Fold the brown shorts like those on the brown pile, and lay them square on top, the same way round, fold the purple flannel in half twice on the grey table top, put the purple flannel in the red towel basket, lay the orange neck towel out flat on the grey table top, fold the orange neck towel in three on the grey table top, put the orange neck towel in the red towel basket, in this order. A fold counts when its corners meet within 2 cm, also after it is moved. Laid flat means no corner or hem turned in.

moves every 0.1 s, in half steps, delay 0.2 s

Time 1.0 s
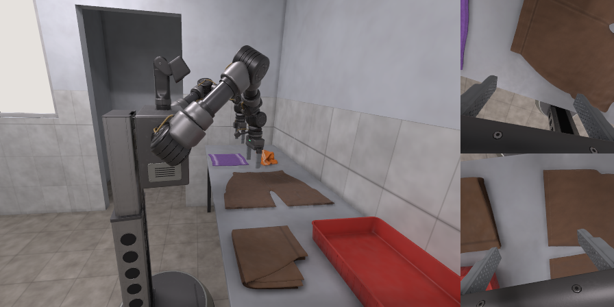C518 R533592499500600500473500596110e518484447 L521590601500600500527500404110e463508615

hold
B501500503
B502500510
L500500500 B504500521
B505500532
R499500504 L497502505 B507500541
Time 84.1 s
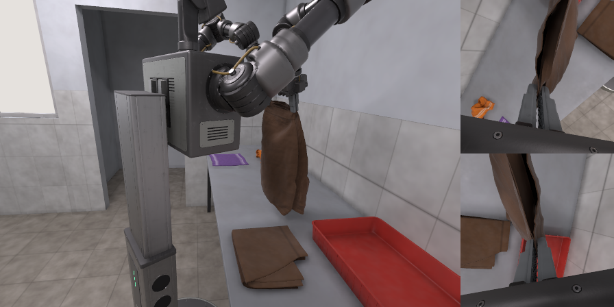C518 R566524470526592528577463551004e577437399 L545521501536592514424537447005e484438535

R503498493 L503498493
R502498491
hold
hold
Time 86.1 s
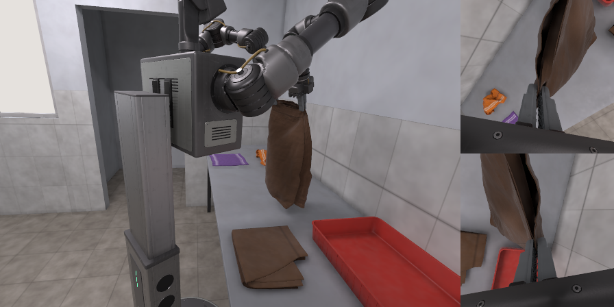C518 R584524491530589534571455555004e584443413 L560521520540589522432545443005e483444538

R555502548505498493500 L552502547505496493500e518518498
R555502548507498493500 L552502547505496493500
R555500548505496493500 L552502547507496493500
R552502547505498493500 L552502545507498493500
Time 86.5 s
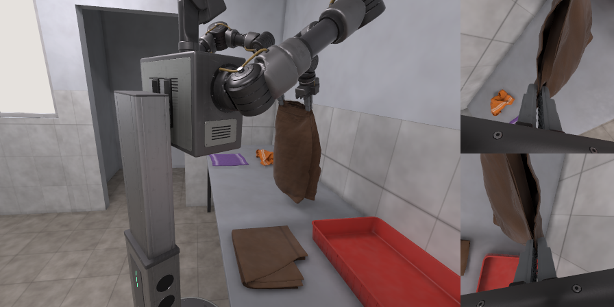C518 R594524501533587538568451554004e585447417 L570521529543587525435549442005e486446538

R553502549507498493500 L552502547507498493500
R552504547507500493500 L550504547507498493500
R555506548507500493500 L552506547507498493500
R555508548507500493500 L552508547507500493500
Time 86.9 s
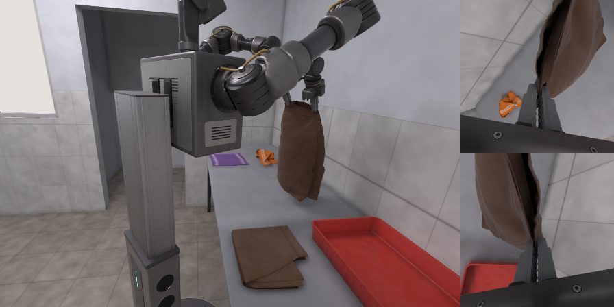C518 R605525510535584541565446553004e587451422 L580522538546584529438554443005e491451538

R555508548507500493500 L553510549507500493500e523526493
R552510547507500493500 L553510549506500491500e525528493
R552510547507500493500 L552510547506500491500e529532490
R552512547507500493500 L552512547505500493500e531538490
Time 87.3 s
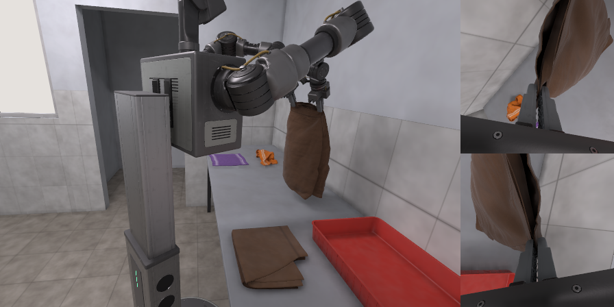C518 R615527520539581544563442551004e587457428 L591525548549581532440559445005e496457537

R552512547507500493500 L552514547507500493500e534540485
R550512543507500493500 L550514545507498493500
R545512540505502493500 L547512540507498493500
R537510533505502495500 L539508533
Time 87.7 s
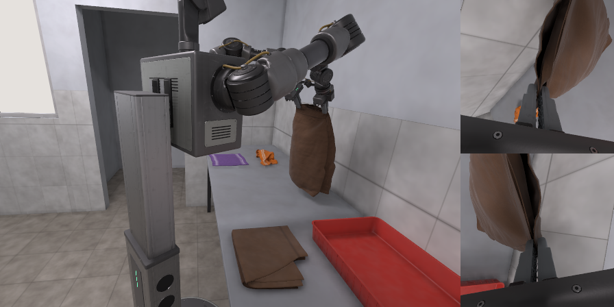C518 R626530529542578547561437549004e587463436 L601527557553577535443563447005e502464534

R528506525505500495500 L530508527503500495500
R518504517 L520504518503500495500
R510500510 L510500510
L505498503
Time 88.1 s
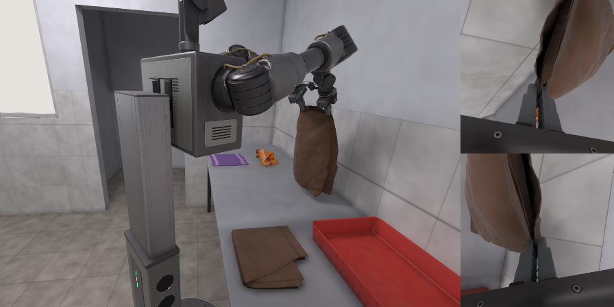C518 R633532535544575549559434547004e586469442 L609530564555575537445566448005e508472530

R500498500502500498500
hold
L498498500
hold
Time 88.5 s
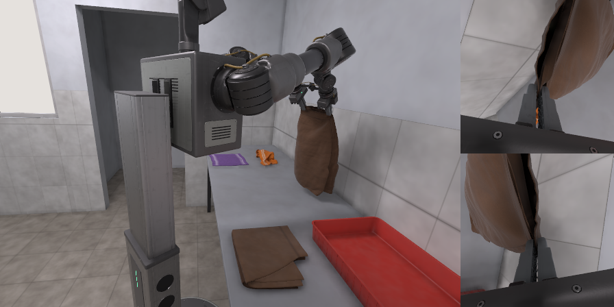C518 R634532536545574550558433547004e585470443 L610530564555574538446567449005e510474529

hold
hold
hold
R498496498 L498496500
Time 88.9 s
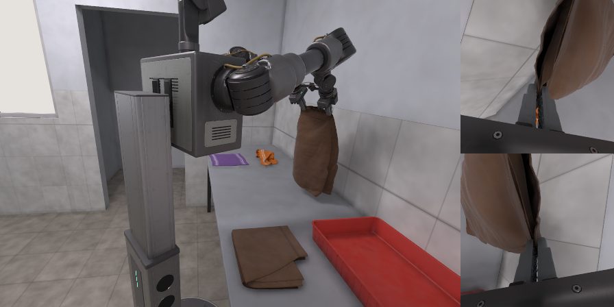C518 R634532536545574550558433546004e585470443 L610530565555574538446566449005e509474529

hold
hold
hold
hold
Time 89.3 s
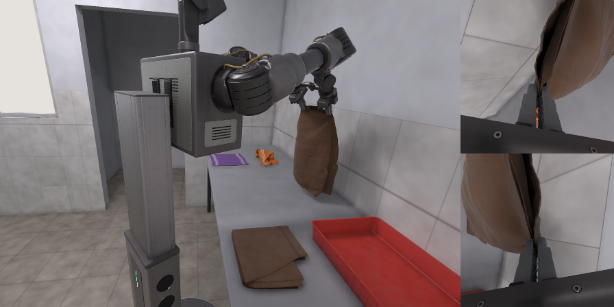C518 R634532536545574550558433546004e585470443 L610530565555574538446566449005e509474529

hold
L498498498
hold
hold
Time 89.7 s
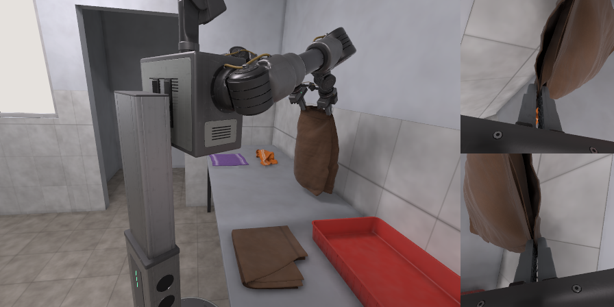C518 R634532536545574550558433546004e585470443 L610530565555574538446566449005e509474529

hold
hold
hold
hold
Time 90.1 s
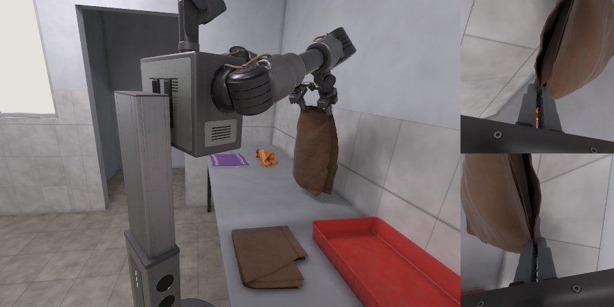C518 R634532536545574550558433546004e585470443 L609529565555574538446566449005e509473530

hold
hold
hold
hold
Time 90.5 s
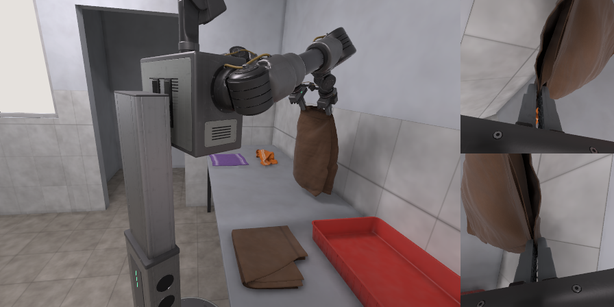C518 R634532536545574550558433546004e585470443 L610530565555574538446566449005e509473530

hold
hold
hold
hold
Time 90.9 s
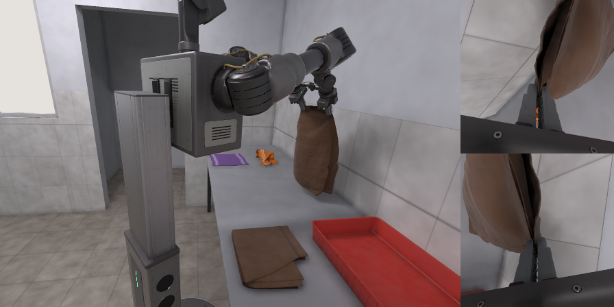C518 R634532536545574550558433546004e585470443 L609530565555574538446566449005e509473530

hold
hold
hold
hold
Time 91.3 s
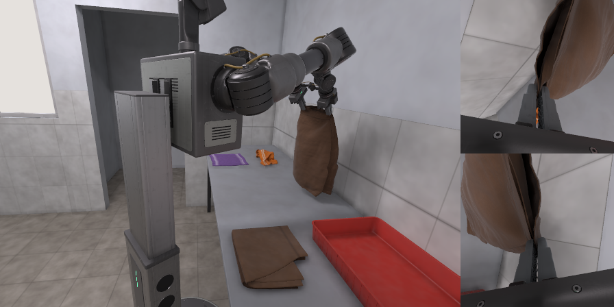C518 R634532536545574550558433546004e585470443 L609530565555574538446566449005e509473530

hold
R500506500 L498506500
R500514500 L498516500
R500528500 L498534500
R500538500 L500546502
R498546500 L500552502
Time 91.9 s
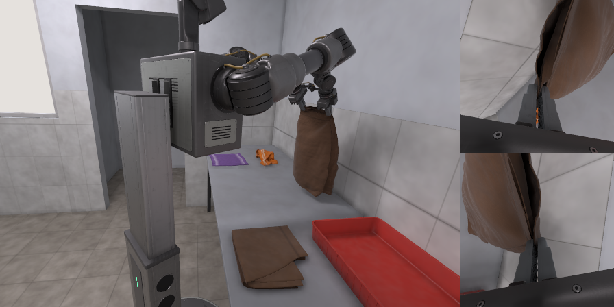C518 R634533536545574550558433546004e586471443 L609531565555574538446567449005e509474530

R496546503 L497552505
R486538511e504530511 L484542511
R469530519 L469536519
R450524526 L450526526
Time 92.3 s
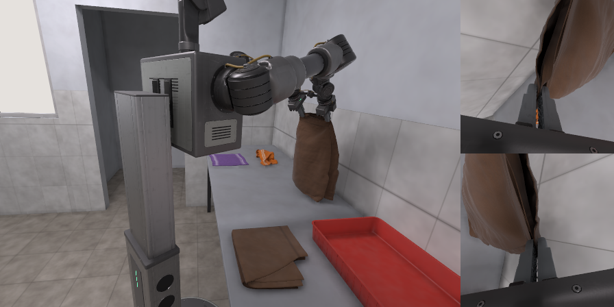C518 R634542537545574550558433546004e587475444 L609540565555574538446567449005e510479532

R435520530 L437524531
R430520526 L432522526
R434520515498500500500 L434524517
R440524504 L438524506
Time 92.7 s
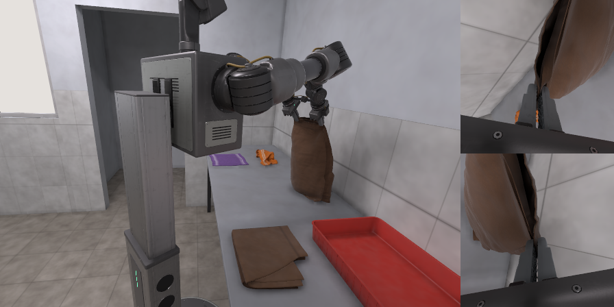C518 R626547541545574550558433546004e585479448 L602547569556574538446567449005e503478543

R440526498498500502500 L439526500498500502500
R440528496498500502500 L440528496497500505500
R440528496498500502500 L440528496
R442530493496500503500 L442530493498500502500
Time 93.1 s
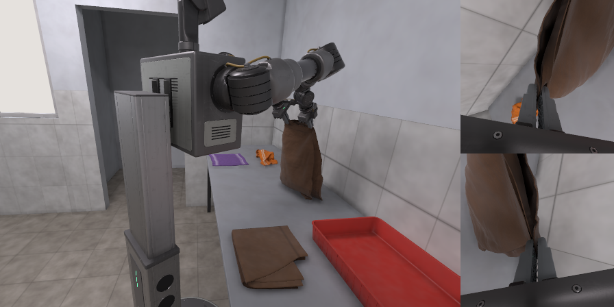C518 R613552543545575549559434547004e583479451 L589552572556574537446566449005e494477553

R445532491 L443532491498500502500
R450534486498500502500 L448536486
R453536479498500502500 L453536481498500502500
R456538474498500502500 L456538474498500502500
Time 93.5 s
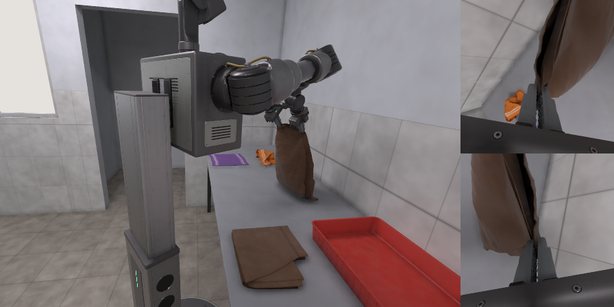C518 R602558542543576548560436548004e581481453 L578558570554576536444564448005e487477559

R457538470498500502500 L458538472498500502500
R459542468498500502500 L459542468498500502500
R458540466498500502500 L458540466498500502500
R462542463 L460542463498500502500e504514501
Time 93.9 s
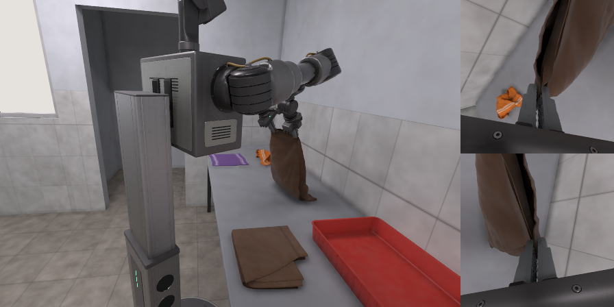C518 R594566538542578547561437549004e582483453 L569566566553577535443563447005e483480563

R463542460498500502500 L461542461498500502500e504514501
R463544459496500503500 L463544460e510518498
R463544459 L463544460498500502500
R463544459 L463546460498500502500
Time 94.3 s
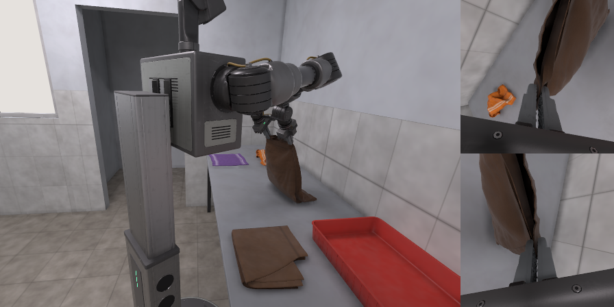C518 R586574531541579546562439549004e583487453 L562574559552579534442561446005e483483564

R463544460498500500500 L464544462498500502500
R464544462496500503500 L464546464498500502500
R464546464 L464546464498500502500
R465546468 L465546466e503544504
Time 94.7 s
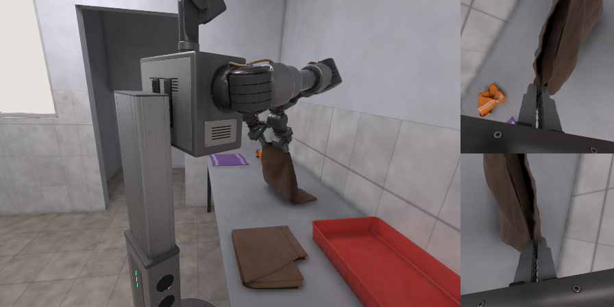C518 R579582523540580545562440550004e584491453 L555582552551580533441560446005e485488564

R465546468498500500500 L463546469498500502500e502554508
R463546471 L463548471e501552504
R463546471 L466548472e508546498
R465548470498500502500 L466548472e509542494
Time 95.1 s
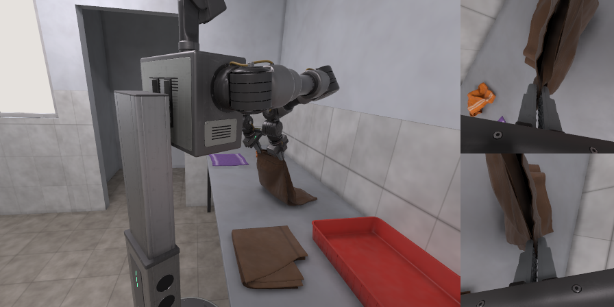C518 R572592517539581544563442551004e583497455 L548592545550581532440558445005e486496564

R467548470 L468548472e511540494
R467550470 L467550470498500502500e503550495
R467550470 L467550470e494564501
R466550472498500500500 L466552472e490568502
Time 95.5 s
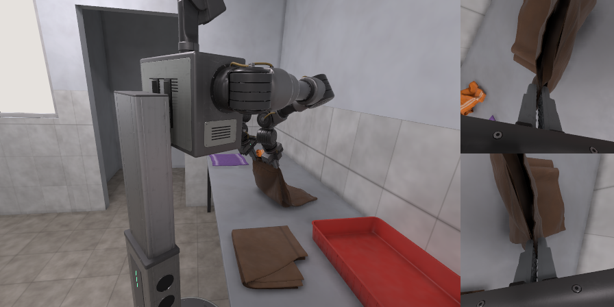C518 R566601511538582543564443551004e581505457 L541601540549581532440558445005e487504564

R466548474 L466550474498500500500e493556497
R466550474498500502500 L466550474
R470550471e491556498 L468550472498500502500
R469550469e496566489 L470550471e485566497
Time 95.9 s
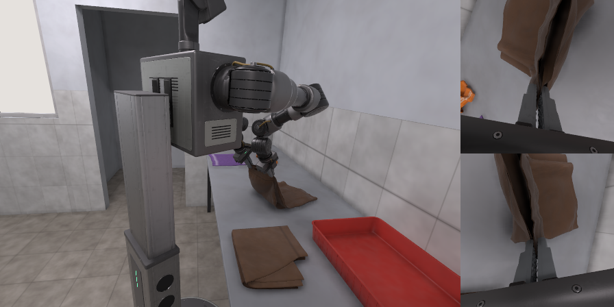C518 R559611506538582543564444552004e578513459 L535611534549582531439557444005e486516563

R469552469498500500500e492566489 L470552471e479572496
R470552471e487556496 L468552474
R466550474498500500500e484550499 L466550474498500500500
R466550472e491564486 L466550472498500502500
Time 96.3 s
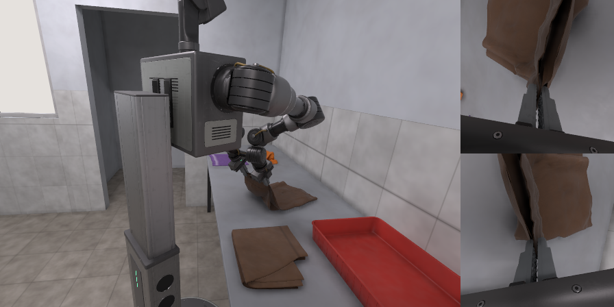C518 R553621500537583542565445552004e576525458 L529621529548583530439556444005e484528562

R468550472498500502500e491566477 L468550472498500502500
R469550469 L469550469e478552494
R470548471 L468550472e470552494
R466550472e485560476 L464550473e482546489
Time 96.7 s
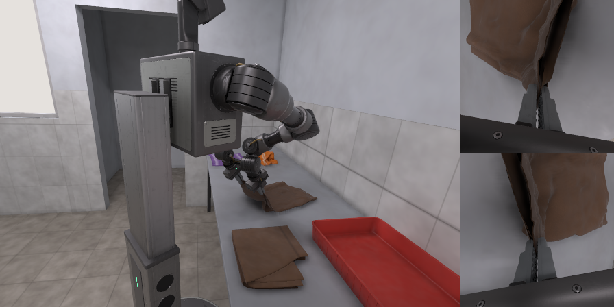C518 R547631495536584541565446553004e574537456 L523631524547583530438555444005e482537560

R464550473e488562470 L464550473498500500500e489536488
R467550470498500500500e485554476 L468550472e491534486
R469548469e482540489 L470548471498500502500
R470544473498498502500e485538485 L472544473
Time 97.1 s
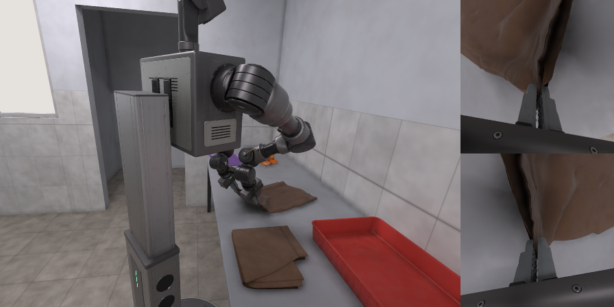C518 R540641490536584541565446553004e570548452 L516641518547583529438554443005e478546557

R475538478e491536477 L473538479
R482528483e494526481 L480528484
R487518488 L488518490
L493508493498500502500
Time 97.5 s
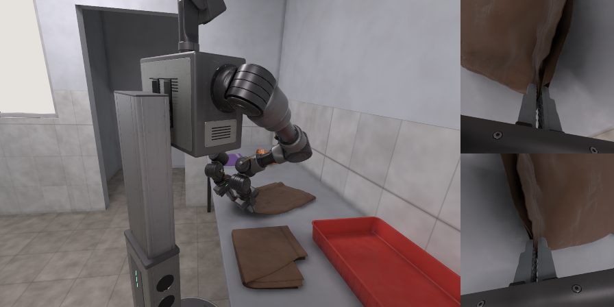C518 R535649485535584541565447554004e567556449 L511649513546584529438554443005e479552553

R496502499
L498500500
hold
hold
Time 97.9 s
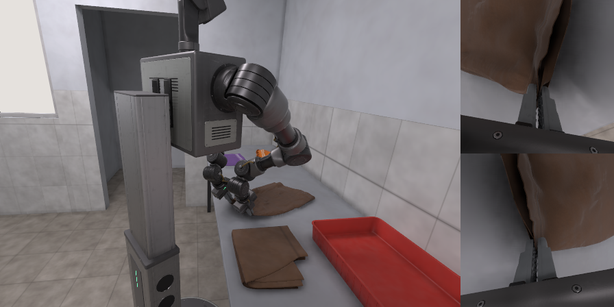C518 R533652483535584541565447554004e566558448 L509652512545584528437553443005e480553552

hold
hold
R502500498 L500502500
hold
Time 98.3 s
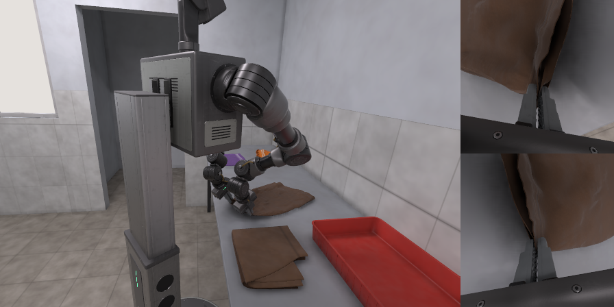C518 R533652483535585541566447554004e566558448 L509652512545585528437553443005e480553552

hold
hold
R500504498 L500502498
R498508498 L498506498
R495514497 L496514499
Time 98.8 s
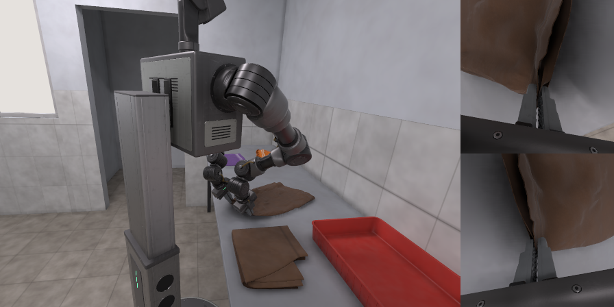C518 R533652483534585541566447554004e566558448 L509652512545585528437553443005e480553552

R495516497 L495516497e503508493
R497516496 L495516497e497510495
R497512496e498508492 L497512496e492510500
Le492506500
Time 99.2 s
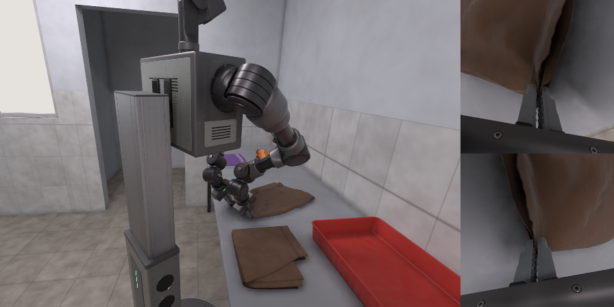C518 R533655483535584541566447554004e565558448 L509655511545585528437553443005e481553550

hold
hold
hold
R503498504500500500510 L503498504500500500510e495500505
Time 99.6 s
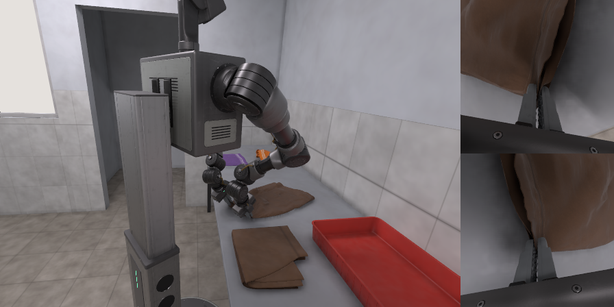C518 R533656483535584541565447554004e565559447 L508656511545584528437553443005e480555550

R507494505500500500521 L505494505500500500520e488500511
R509492506 L508492509e484500513
R509492506 L507494507e484500513
R505496505 L505496505e489500508
L502498502e496500503
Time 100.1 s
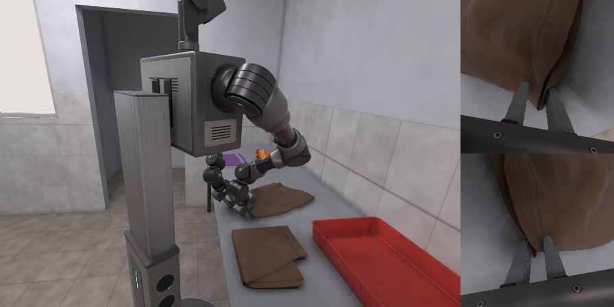C518 R534655483535584541565447554025e566558448 L509655512545584528437553443025e478555552

Le500498500
hold
hold
hold
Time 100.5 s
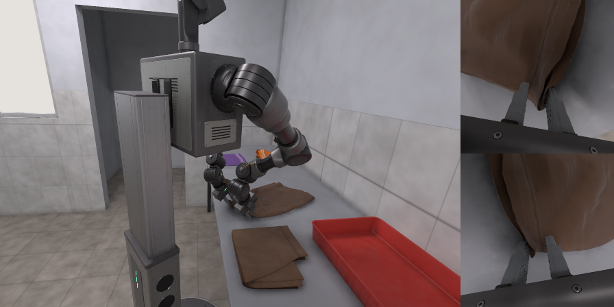C518 R534654484535584541566447554025e566558448 L510654512545585528437553443025e477555553

R497500496 L497500496
R493500493 L493500493
R485498487498500502500 L485498487498500502500
R478496482497500505500 L480496482496500503500
R475496478497500505500 L475496478497500505500
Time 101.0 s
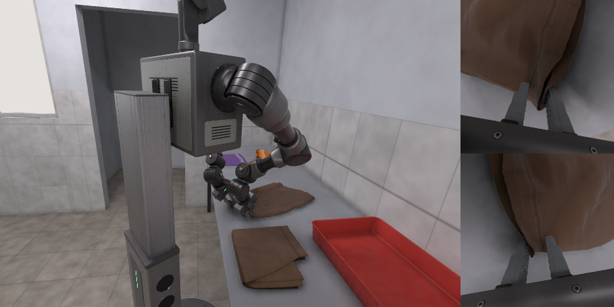C518 R534654483534585541565447554025e566558447 L510654512545585528437553443025e476555552

R473496479497500505500 L475496477497502505500
R471498475495500505500 L471498475495502505500
R471496475493500507500 L470496473493500507500
R477494478490500510500 L475494477490500510500
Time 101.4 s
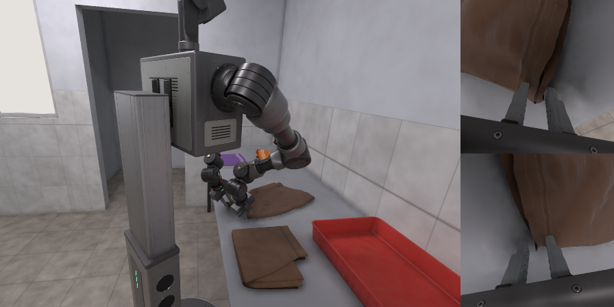C518 R529654480532586539567450555025e566561445 L505654508543586526436550442025e473558553

R485490485488500513500 L482488483489500515500
R494474491485500517500 L491474494485502517500
R503456495482498520500 L495456505482502520500e443522510
R514432497480498522500 L499434516480502522500e489492515
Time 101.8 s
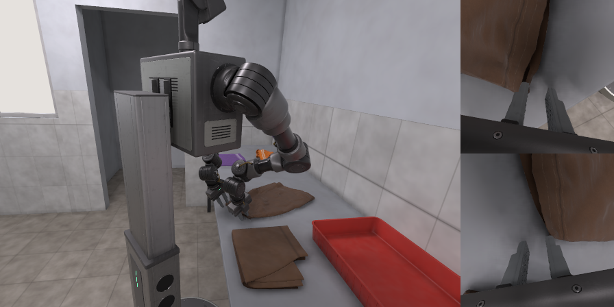C518 R525652475526590534570458558025e566563442 L500653503537590521432542439025e465562554

R520420498480498522500e553422520 L503420524482500522500e535454523
R522430498485500517500e545422520 L503428524487500519500e555432530
R516452499490500510500 L504450518493500514500e552432526
R508476498493500506500 L500476508e533458514
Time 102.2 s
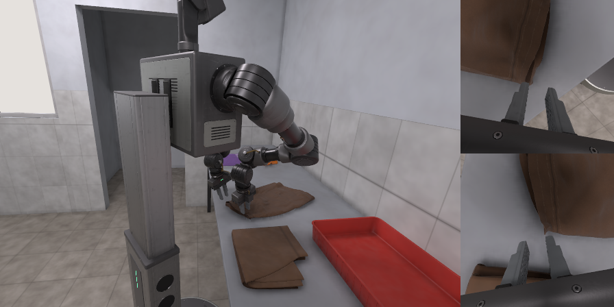C518 R526641475513597523574476563025e575554443 L500641506525597508427524436025e459561558

hold
L498498498
hold
R500500500
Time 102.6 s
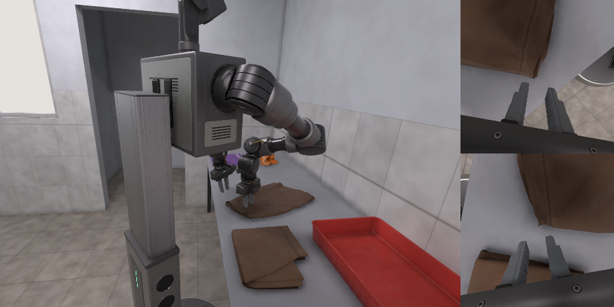C518 R529634475507598518575483564025e579547445 L500635508519598505426518435025e466552561

R502496502500502500500 L504498501500502500500
R508492500500504500500e507484505 L509492504500506502500e511484506
R518484500500508502500e514466507 L518484511502512502500e526464509
R531474500498514502500e524454505 L530472518503520504500e535448511
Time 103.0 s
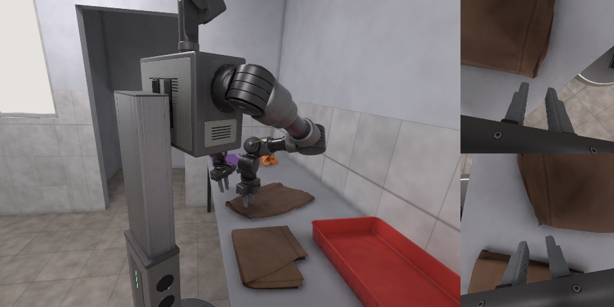C518 R529634475508598517575483564025e579546445 L500635508519598505426518436025e466552561

R543462500497520505503e532450496 L542462526505526503503e540434514
R551454500497526505500e536446489 L551454530505532505500e544420514
R557450501497528505500e537430491 L556450534507536505500e539422512
R559448498496528503500e536426489 L556448534507538505500e531430512
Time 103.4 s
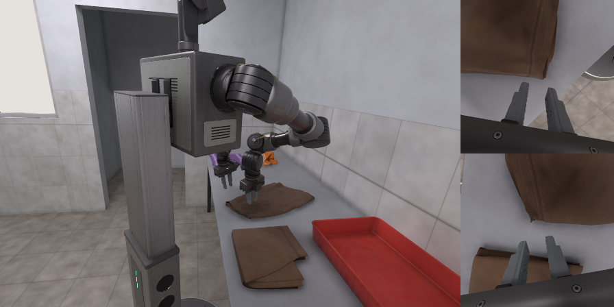C518 R534630475507598516581485557025e583539445 L505630511518598504418517445025e472543563

R557448499496528503504e537434482 L554448534507536505504
R555448499497528505500 L554448534507536505500
R557448501497528505500 L556448534507536505500
R557450501497528505500 L558448533505538503500
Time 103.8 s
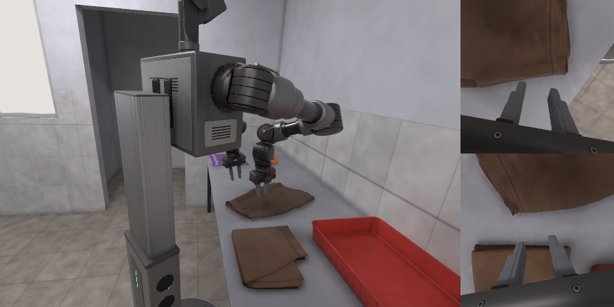C518 R545620475508599513590488541032e590526443 L516620518516599505407517467032e479529565

R559450500495528505504 L558446535505538503504
R557448501495528505500e522436475 L554448536507536505500
R557448501496528503500e520426478 L556448536507536505500
R555448501496528503500 L554448534507536505500
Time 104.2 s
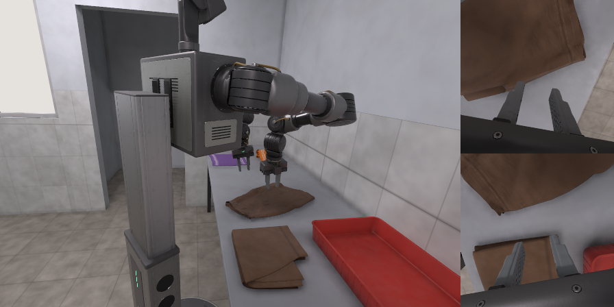C518 R556610475506599509597492524036e596517436 L527610524514599505401515492036e482519566

R557448499497528505503 L556448534507538505503
R555448499497528505500 L556448534507538505500
R557450499497528505500 L556448534507536503500
R557450501496528503500 L556448536507536503500
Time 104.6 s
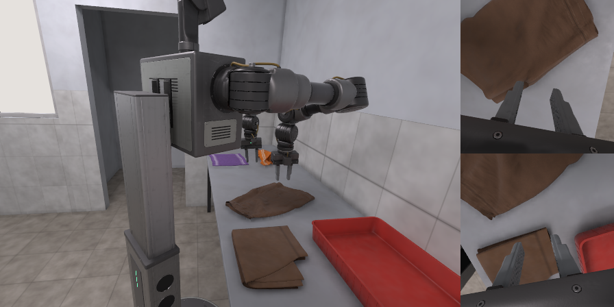C518 R567600475505600505600495505039e600504431 L537600532512599506402511517039e486509564

R556448503497528505500e507450474 L556448536507536503500
R555448501497528505500e502440481 L556448534507536505500e529446470
R553450499497526505500e500446482 L553450532507536505500e530438467
R549456498496524503500 L549454529507532503500e528440466
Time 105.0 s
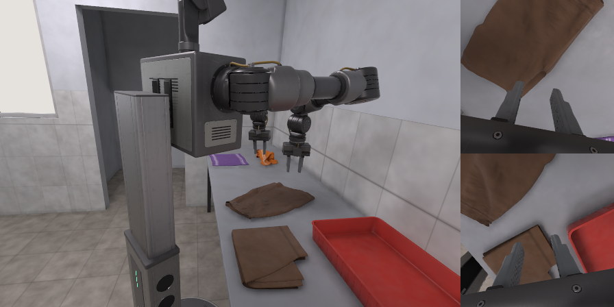C518 R578590475503600503599498486039e602497425 L548590538512599507409508541039e491501561

R538466498496518503506 L537466523505526503506
R527476501498514500500 L526476517502518502500
R513486502 L515486511
R504494501 L506494507502504500500
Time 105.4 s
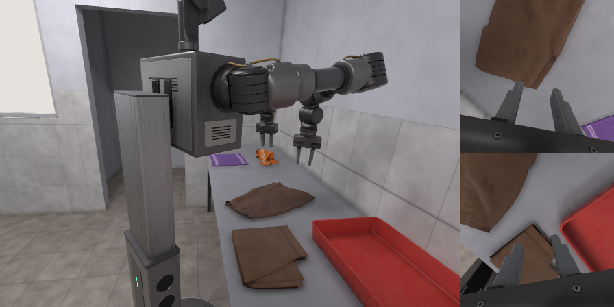C518 R587581475500600500595500470039e603488421 L558581544511599509420503560039e496491554

hold
hold
hold
R500500500
